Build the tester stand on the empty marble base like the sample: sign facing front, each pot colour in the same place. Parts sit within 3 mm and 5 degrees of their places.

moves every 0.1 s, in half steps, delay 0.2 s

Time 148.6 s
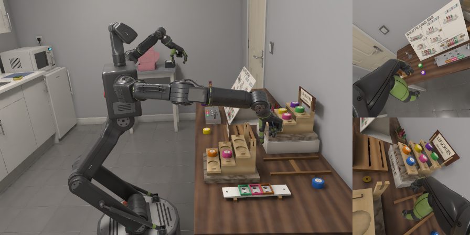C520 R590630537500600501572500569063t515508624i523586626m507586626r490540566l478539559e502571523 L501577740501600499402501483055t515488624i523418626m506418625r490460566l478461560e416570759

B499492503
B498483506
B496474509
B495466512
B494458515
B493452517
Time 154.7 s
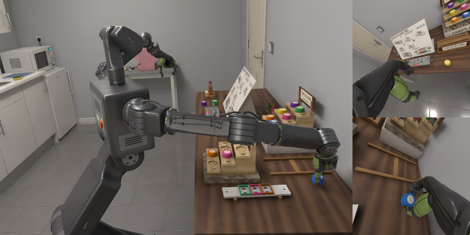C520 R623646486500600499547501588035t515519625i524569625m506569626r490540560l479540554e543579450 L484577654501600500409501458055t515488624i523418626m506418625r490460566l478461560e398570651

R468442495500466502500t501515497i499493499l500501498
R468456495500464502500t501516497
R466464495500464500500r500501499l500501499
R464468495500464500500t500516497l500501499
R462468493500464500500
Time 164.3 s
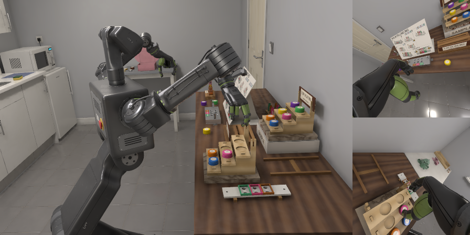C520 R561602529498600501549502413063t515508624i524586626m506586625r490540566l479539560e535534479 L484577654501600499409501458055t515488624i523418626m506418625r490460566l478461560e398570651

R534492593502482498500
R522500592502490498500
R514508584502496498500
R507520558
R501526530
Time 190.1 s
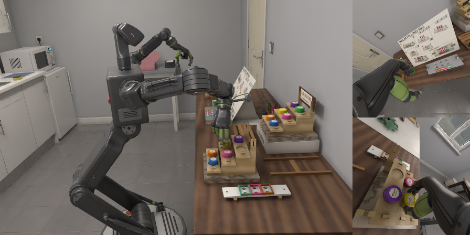C520 R546631538501600501467501406035t515519624i524569625m506568625r489542556l478542551e515555505 L509577716501600499402501481055t515488624i523418626m506418625r490460566l478461560e424571733

R500502498
R500506498
R498510498500500502500
R496510498
R498508498
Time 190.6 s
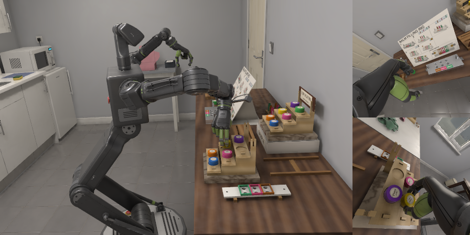C520 R546633538500600501467501406035t515519624i524569625m506568625r489542556l478542551e515556505 L509577716501600499402501480055t515488624i523418626m506418625r490460566l478461560e424570733

R498506498500498500500
R498506498
R498506498
R498504498
R498502498
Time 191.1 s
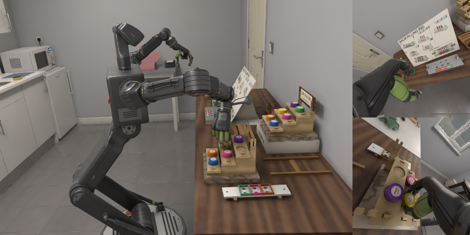C520 R546635537500600500468500405035t515519624i524569625m506568625r489542556l478542551e516557505 L509577716501600499402501481055t515488624i523418626m506418625r490460566l478461560e424571733

hold
R498500498
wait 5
R498500498
hold
hold
Rt500511498i499495499m500494498 L516498510t500504500i500496500m500497500
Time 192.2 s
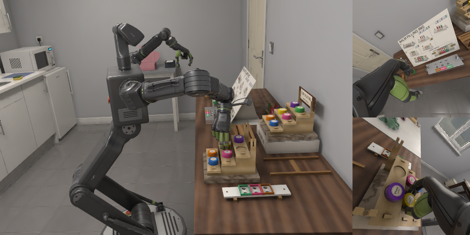C520 R545636537500600500468500405035t515518624i524568625m506568625r489542556l478542551e516557505 L509577716501600499402501480055t515488624i523418626m506418625r490460566l478461560e424571733

R498496498t500504500i500498500m500498500 L537500527500498500500
R500474498t500499500i500501500m500501500 L557504543500492500500
R500450498500498500500t500497500i500503500m500503500e490472498 L569506551500488500500m500499500
R498438498500488500500t500496500i500505500m500505500 L573512556502482500500
R496438498500474500500t500491500i500513500m500513500r500500503l501498503 L575520556502478498500
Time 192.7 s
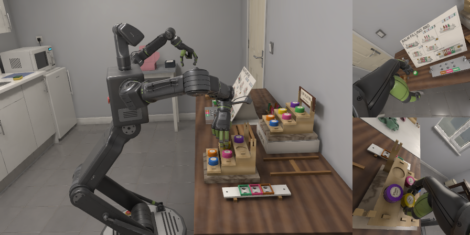C520 R546631537500600500468500405039t515516624i524570625m506570625r489542556l478542551e514554505 L521578724500600499403500476062t515492624i523414626m507415625r490460566l478461560e432569733

R498448498500466500500t500496500i500511500m500511500r500499504l500499503 L573528556502478498500
R498458498500464500500i500507500r500498507l501498505 L573534554502478500500
R498466498500464500500r500500504l500499503 L569544551502478500500
R498470498500464500500r500500504 L565552547502478498500e548500489
R498468498500464500500l500500502 L561562545502478498500
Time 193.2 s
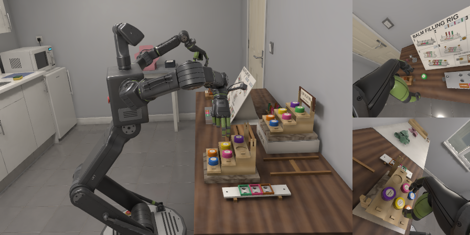C520 R545618537500600500497500400057t515511624i524582625m506582625r490541562l478540556e509549501 L541587739500600499410499457063t515492624i523414626m507415625r490460566l478461560e448568731

R498468496500464500500r500500502 L553570541502478498500
R496470496500464500500r500500502l501500502 L545580535502478500500
R496468496500464500500 L539582529502478498500
R498468496500464500500r500499501l501500501 L534588523502478498500
R498468494500462500500 L526594519502478498500
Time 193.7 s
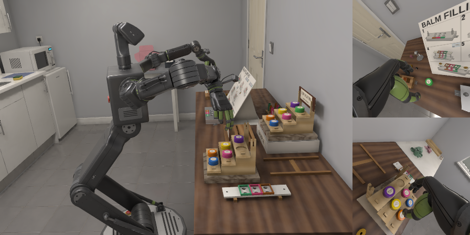C520 R545609537499600500531500405056t515511624i524582625m506583625r490541565l478539558e503546495 L555607750500600499420499440063t515492624i523414626m507415625r490460566l478461560e460572727

R498468494502462500500l500500501 L520594514500478500500e532526487
R498468494502464500500e467502473 L514596510500478500500
R498468494500464498500 L510588506502482498500
R498468494500464498500 L506582504502488498500
R500470494500464500500 L500566502
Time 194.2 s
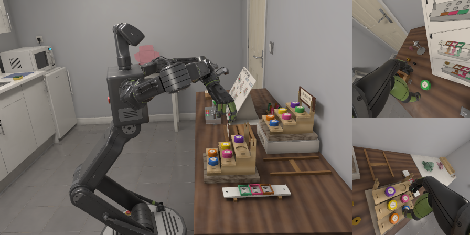C520 R545601535500600500562500421056t515511624i524582625m506583625r490540566l478539560e495547487 L561633754500600500433500426063t515492624i523414626m507415625r490460566l478461560e468579723

R500468492500462500500 L500544498500498500500
R498468492500462500500 L498520498
R498468490500464500500
R500468490500464500500
R500470488500464500500
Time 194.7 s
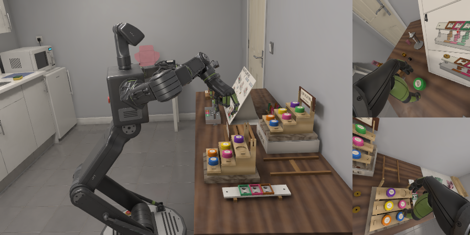C520 R545593534500600500585500447056t515511624i524582625m506583625r490540566l478539560e487552480 L562644754500600500435500424063t515492624i523414626m507415625r490460566l478461560e470584722

R500470488502464500500 L498498500
R500470488502462498500
R500470486500462498500
R502472484500462500500
R502472482500464500500
